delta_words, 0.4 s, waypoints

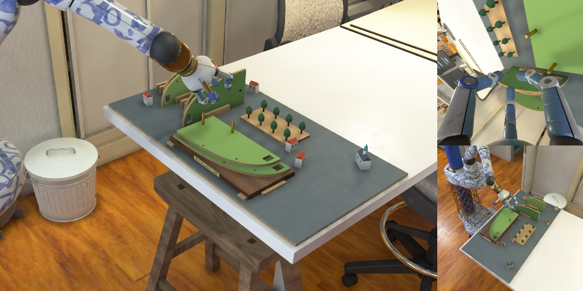R 29 710 1334, 52 67 53, -85 44 28, 28, tips 0 -22 146, 19 11 147, -19 11 146. Base. Camera 864, 2 55 83, 100 -4 0

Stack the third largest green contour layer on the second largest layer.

R left 26 up 5 away 49 tipaway 3 cw 19 tipleft 17t500500500i500500500m499500500 B500500500
